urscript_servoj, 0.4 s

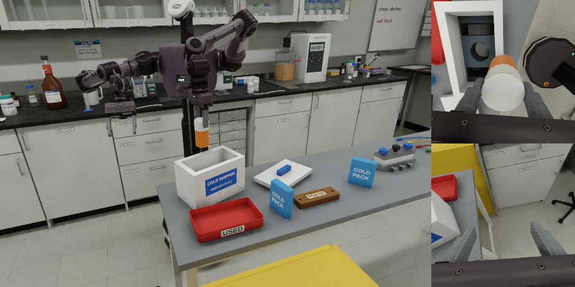R joints 52 67 -43 120 -66 -31 -65, 564 -250 267, 70 12 -70, 16 -99 0, 80. L joints 127 8 -128 82 -64 41 -81, 540 56 284, -1 0 -100, -88 -47 0, 56. Torso joints 802. Base. Camera 1545 74 629, -92 3 -40, 5 100 -3
servoj([0.9083, 1.1742, -0.7528, 2.0950, -1.1472, -0.5460, -1.1387]) # right
rq_move(69) # right
servoj([2.2218, 0.1436, -2.2273, 1.4386, -1.1181, 0.7074, -1.4162]) # left
rq_move(124) # left
set_torso([0.802])
set_base([0.000, 0.000, 0.0000])

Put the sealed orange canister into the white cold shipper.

servoj([0.9077, 1.1763, -0.7522, 2.0963, -1.1463, -0.5449, -1.1387]) # right
servoj([2.1110, 0.1255, -2.1969, 1.2406, -1.2265, 0.6783, -0.9361]) # left
rq_move(147) # left
set_base([0.000, 0.000, -0.0003])
